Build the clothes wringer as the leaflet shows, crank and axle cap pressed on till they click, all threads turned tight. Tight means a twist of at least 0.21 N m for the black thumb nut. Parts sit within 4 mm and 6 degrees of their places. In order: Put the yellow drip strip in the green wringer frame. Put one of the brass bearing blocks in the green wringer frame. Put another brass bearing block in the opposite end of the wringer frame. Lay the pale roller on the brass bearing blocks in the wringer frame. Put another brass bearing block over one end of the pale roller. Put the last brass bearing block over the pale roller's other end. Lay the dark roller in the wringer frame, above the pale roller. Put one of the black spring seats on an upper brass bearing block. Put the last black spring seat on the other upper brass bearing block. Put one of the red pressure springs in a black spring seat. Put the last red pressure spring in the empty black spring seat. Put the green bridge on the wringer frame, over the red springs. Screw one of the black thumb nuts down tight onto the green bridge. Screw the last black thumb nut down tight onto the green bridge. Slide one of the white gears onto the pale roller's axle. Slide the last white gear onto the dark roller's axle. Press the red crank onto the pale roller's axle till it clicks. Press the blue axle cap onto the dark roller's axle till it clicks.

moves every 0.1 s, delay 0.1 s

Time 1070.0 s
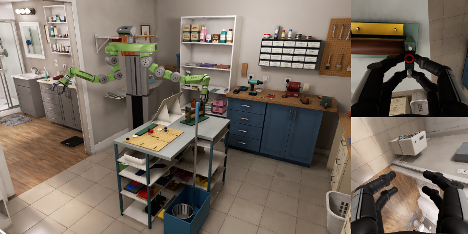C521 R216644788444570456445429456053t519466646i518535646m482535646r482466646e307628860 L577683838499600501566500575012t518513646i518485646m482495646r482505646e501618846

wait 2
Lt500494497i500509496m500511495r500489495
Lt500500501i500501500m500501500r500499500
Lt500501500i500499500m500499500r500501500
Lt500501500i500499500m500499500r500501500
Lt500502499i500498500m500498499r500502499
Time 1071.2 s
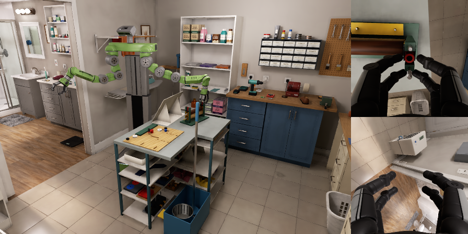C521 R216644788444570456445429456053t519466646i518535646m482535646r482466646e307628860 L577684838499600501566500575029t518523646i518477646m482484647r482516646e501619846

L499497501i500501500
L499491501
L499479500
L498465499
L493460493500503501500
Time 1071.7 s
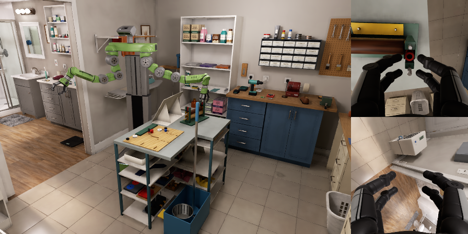C521 R216644788444570456445429456053t519466646i518535646m482535646r482466646e307628860 L577678838500600500566500575029t518523647i518477647m482477646r482522646e501617846

L485464482500507501500
L475475468500510501500t500505500i500494500m500495500r500506500
L465489457500514501500t500511500i500489500m500489500r500512500
L459497451500516501500t500516499i500484500m500484500r500516500
L457500449500517501500t500515500i500484500m500484500r500516500
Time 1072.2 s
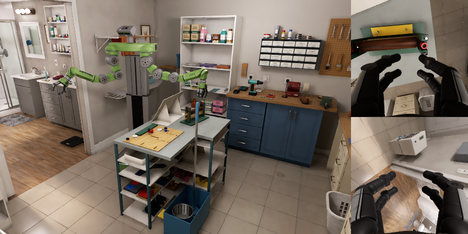C521 R216644788444570456445429456053t519466646i518535646m482535646r482466646e307628860 L566665823499600501577500564044t518530647i518470647m482471647r482530646e492621838

L456500450499517501500i500489500
L454501453499517501500
L452501455500517501500
L450500457500517501500
L448500459499517501500
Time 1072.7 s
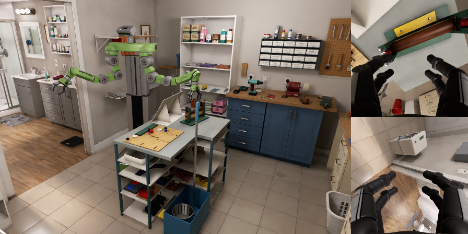C521 R216644788444570456445429456053t519466646i518535646m482535646r482466646e307628860 L544666798500600501592500538069t518542647i518457647m482458646r482543646e476627829

L446501462499516501500
L445503464500516501500
L444505467500516501500
L442507469500515501500
L441509472499515501500
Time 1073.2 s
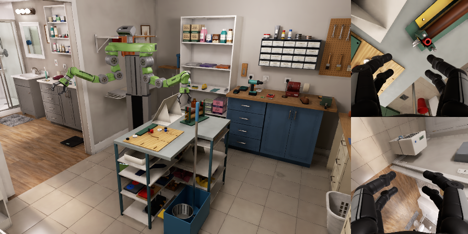C521 R216644788444571456445429456053t519466646i518535646m482535646r482466646e307628860 L516667779500600500599500510069t518543647i518457647m482457646r482543646e459631825

L441510474499515501500
L441510476500514501500
L440509478500514501500
L439509480500514501500
L440511481499513501500
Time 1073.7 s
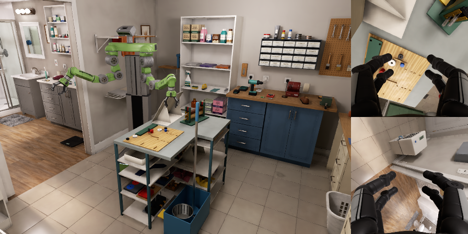C521 R216644788444571456445429456053t519466646i518535646m482535646r482466646e307628860 L489671766500600500599500487069t518543647i518457647m482457646r482543646e447635825

L441515483499513501500
L446523485500512501500
L452533487500510501500
L457542489500509501500
L459548490499509501500
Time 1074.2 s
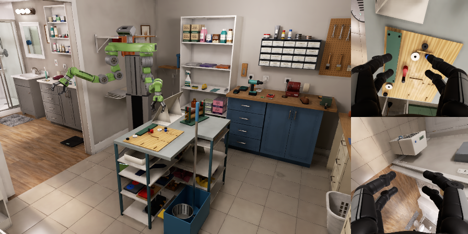C521 R215645788444571456445429456053t519466646i518535646m482535646r482466646e307628860 L460682757500600500594500466069t518543647i518457647m482457646r482543646e436644826

L461549490499508501500
L463547491499507500500
L469539493499506500500
L478528495499505501500
L489515498
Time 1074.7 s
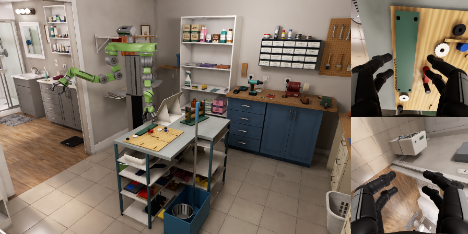C521 R215645788444571456445429456053t519466646i518535646m482535646r482466646e307628860 L440706752500600501588500453069t518543647i518457647m482457646r482543646e430654827

L497506500
L500501501499500500500
hold
hold
hold
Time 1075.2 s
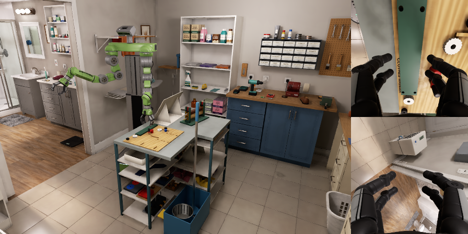C521 R215644788444571456445429456053t519466646i518535646m482535646r482466646e307628860 L437710751500600500587500451069t518543647i518457647m482457646r482543646e429656827

hold
L502500500
hold
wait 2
L501503502
L502508502
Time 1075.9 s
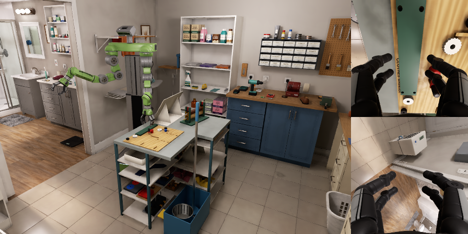C521 R215644788444571456445429456053t519466646i518535646m482535646r482466646e307628860 L437710751499600500587500451069t518543647i518457647m482457646r482543646e430656827

L502517502
L502522502
L501522501
L501518501
L501512501
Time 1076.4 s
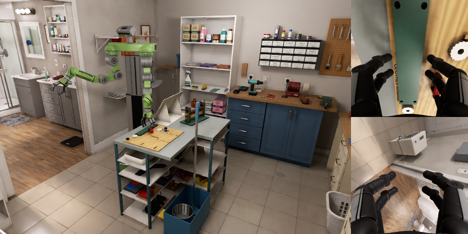C521 R215645788444571456445429456053t519466646i518535646m482535646r482466646e307628860 L438719751500600500587501451069t518543647i518457647m482457646r482543646e430657828

L501506501
hold
L500501501t500497499i500503500m500503500r500497500
Lt500495499i500505500m500505500r500495500
Lt500495500m500505500
